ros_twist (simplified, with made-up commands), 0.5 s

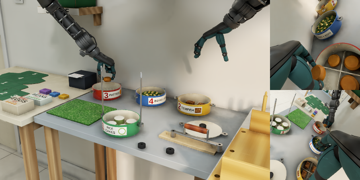R 299 -259 1041, 0 0 -100, 0 100 0, 96, tips 15 -12 123, 21 106 124, 4 106 125, -13 107 122. L 371 305 848, 13 5 -99, -48 88 -2, 24, tips 15 -19 124, 15 -73 125, 7 -44 69, -10 -41 61. Base. Camera -814 -603 1294, 80 50 -33, 53 -85 0

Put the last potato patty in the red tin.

right_twist: {linear: {x: 0.000, y: 0.000, z: 0.000}, angular: {x: 0.00, y: 0.00, z: 0.00}}
right_gripper: {position: 0.096}
right_thumb: {thumb_x: 0.000, thumb_y: 0.000, thumb_z: 0.000}
right_index: {index_x: 0.000, index_y: 0.000, index_z: 0.000}
right_middle: {middle_x: 0.000, middle_y: 0.000, middle_z: 0.000}
right_ring: {ring_x: 0.000, ring_y: 0.000, ring_z: 0.000}
left_twist: {linear: {x: 0.000, y: -0.003, z: -0.028}, angular: {x: 0.00, y: 0.00, z: 0.00}}
left_gripper: {position: 0.010}
left_thumb: {thumb_x: 0.000, thumb_y: 0.000, thumb_z: 0.000}
left_index: {index_x: 0.000, index_y: 0.000, index_z: 0.000}
left_middle: {middle_x: 0.000, middle_y: 0.000, middle_z: 0.000}
left_ring: {ring_x: 0.000, ring_y: 0.000, ring_z: 0.000}
cmd_vel: {linear: {x: 0.000, y: 0.000}, angular: {z: 0.000}}
